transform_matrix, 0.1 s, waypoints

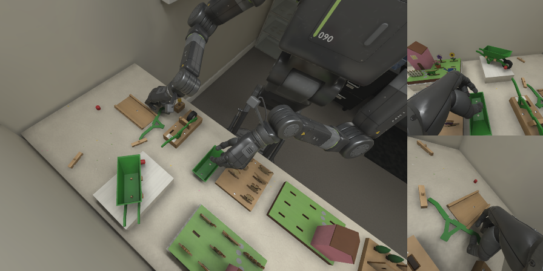R 291 -445 802, 0 0 -100, 19 -98 0, 12, tips 18 28 106, 18 66 107, 7 44 74, -10 40 66, -21 39 59. L 389 -150 917, 1 -56 -83, -100 -1 0, 13, tips 15 -27 124, 16 -67 126, 6 -43 75, -10 -40 66, -21 -39 60. Base. Camera 649 -136 1457, -47 -13 -87, -48 87 13
right matrix: 0.983 0.185 0.000 0.291 0.185 -0.983 0.002 -0.445 0.001 -0.001 -1.000 0.802; gripper: 0.012; thumb: 0.018 0.028 0.106; index: 0.018 0.066 0.107; middle: 0.007 0.044 0.074; ring: -0.010 0.040 0.066; little: -0.021 0.039 0.059
left matrix: 0.011 -1.000 0.006 0.389 -0.829 -0.012 -0.559 -0.150 0.559 0.001 -0.829 0.917; gripper: 0.013; thumb: 0.015 -0.027 0.124; index: 0.016 -0.067 0.126; middle: 0.006 -0.043 0.075; ring: -0.010 -0.040 0.066; little: -0.021 -0.039 0.060
base: 0.000 0.000 0.000

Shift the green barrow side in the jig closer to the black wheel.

right matrix: 0.983 0.185 0.002 0.290 0.185 -0.983 0.001 -0.446 0.002 -0.001 -1.000 0.794; index: 0.017 0.066 0.108; ring: -0.010 0.040 0.067
left matrix: 0.012 -1.000 -0.001 0.390 -0.825 -0.009 -0.564 -0.150 0.564 0.008 -0.826 0.916; thumb: 0.015 -0.026 0.124; ring: -0.010 -0.040 0.065
base: 0.000 0.001 0.001
